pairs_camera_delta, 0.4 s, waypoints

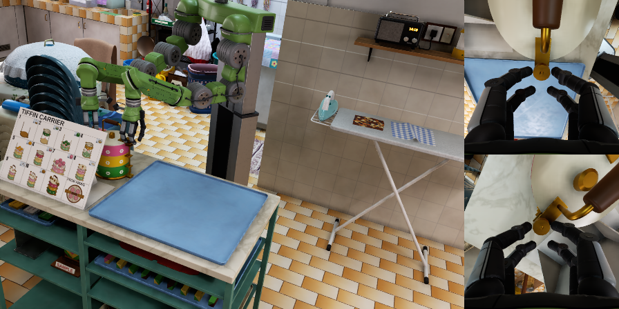R -596 -114 1725, -11 88 46, 35 47 -81, 30, tips 18 -23 147, 18 23 147, -18 18 146, -18 -18 146. L -406 -64 1677, -11 88 46, 35 -40 85, 29, tips 19 23 147, 18 -23 147, -18 -18 146, -18 18 146. Base. Camera 1761, 11 -88 -46

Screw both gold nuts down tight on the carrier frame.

R: position x=+1 y=+2 z=-2 rotation rx=+1.0 ry=-10.0 rz=-5.2 grip=-21 thumb thumb_x=+0 thumb_y=+8 thumb_z=-2 index index_x=+0 index_y=-12 index_z=-3 middle middle_x=+0 middle_y=-9 middle_z=-2 ring ring_x=+0 ring_y=+9 ring_z=-2 | L: position x=+1 y=-1 z=+3 rotation rx=+1.5 ry=-10.8 rz=-5.5 grip=-21 thumb thumb_x=+0 thumb_y=-11 thumb_z=-3 index index_x=+0 index_y=+15 index_z=-5 middle middle_x=+0 middle_y=+12 middle_z=-4 ring ring_x=+0 ring_y=-13 ring_z=-4 | base forward=+0 left=+0 turn_left=+0.0
